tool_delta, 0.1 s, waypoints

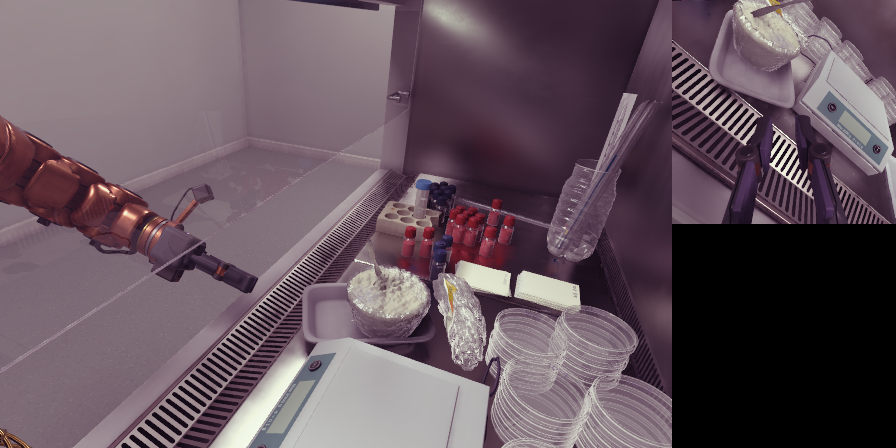R -125 354 478, 91 35 -22, 3 -59 -80, 21. Camera 439, 2 46 89, 100 -4 0

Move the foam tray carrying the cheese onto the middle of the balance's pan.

R494490516503506476500
